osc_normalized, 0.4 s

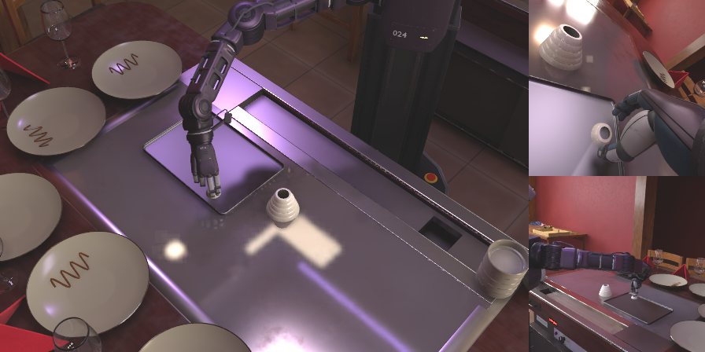R 575 -416 42, 0 0 -100, 89 46 0, 48, tips 13 9 105, 20 70 105, 5 69 105, -8 34 55, -18 33 50. Base. Camera 1486 -41 1233, -62 -16 -77, -25 97 0

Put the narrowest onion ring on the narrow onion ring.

[-0.002, -0.006, -0.010, 0.006, 0.001, 0.000, -0.20, 0.000, 0.000, 0.000, 0.000, 0.000, 0.000, 0.000, 0.000, 0.000, 0.000, 0.000, 0.000, 0.000, 0.000, 0.000, 0.000, 0.000, 0.000]
